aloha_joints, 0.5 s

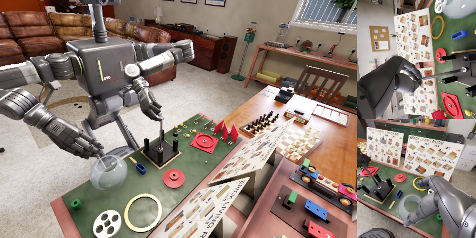R joints 83 89 -77 119 -78 47 -148, 412 -292 244, -5 54 -84, 100 8 0, 96, tips 15 -12 123, 21 106 124, 4 106 125, -13 107 122, -28 104 102. L joints 105 11 -101 114 44 -90 46, 467 -12 241, 50 50 -70, -71 71 0, 0, tips 18 -40 123, 23 -53 125, 6 -56 126, -10 -43 56, -22 -42 51. Torso joints 303. Base. Camera 918 -409 680, -53 61 -59, 72 69 7
[1.836, 0.196, -1.763, 1.987, 0.771, -1.567, 0.806, 0.00, 0.018, -0.040, 0.123, 0.023, -0.053, 0.125, 0.006, -0.056, 0.126, -0.010, -0.043, 0.056, -0.022, -0.042, 0.051, 1.447, 1.549, -1.350, 2.073, -1.357, 0.813, -2.575, 1.00, 0.015, -0.012, 0.123, 0.021, 0.106, 0.124, 0.004, 0.106, 0.125, -0.013, 0.107, 0.122, -0.028, 0.104, 0.102, 0.303, 0.000, 0.000, 0.000]

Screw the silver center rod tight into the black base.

[1.833, 0.297, -1.770, 2.067, 0.713, -1.404, 0.689, 0.00, 0.015, -0.066, 0.111, 0.020, -0.040, 0.119, 0.005, -0.039, 0.116, -0.011, -0.043, 0.055, -0.021, -0.042, 0.051, 1.447, 1.549, -1.351, 2.072, -1.356, 0.812, -2.577, 1.00, 0.015, -0.012, 0.123, 0.021, 0.106, 0.124, 0.004, 0.106, 0.125, -0.013, 0.107, 0.122, -0.028, 0.104, 0.102, 0.303, 0.000, 0.000, 0.000]
